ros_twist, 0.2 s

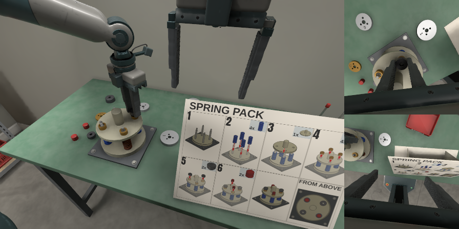R 439 44 339, 0 0 -100, 0 -100 0, 128. L 526 293 138, 0 0 -100, -40 -92 0, 31. Base. Head 17 41. Camera 134 27 521, 72 22 -66, 29 -96 0

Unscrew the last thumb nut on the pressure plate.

right_twist: {linear: {x: 0.000, y: 0.000, z: 0.000}, angular: {x: 0.00, y: 0.00, z: 0.00}}
right_gripper: {position: 0.128}
left_twist: {linear: {x: -0.001, y: -0.001, z: 0.001}, angular: {x: -0.04, y: -0.01, z: 2.06}}
left_gripper: {position: 0.000}
cmd_vel: {linear: {x: 0.000, y: 0.000}, angular: {z: 0.00}}
head: {pan: 0.00, tilt: 0.00}
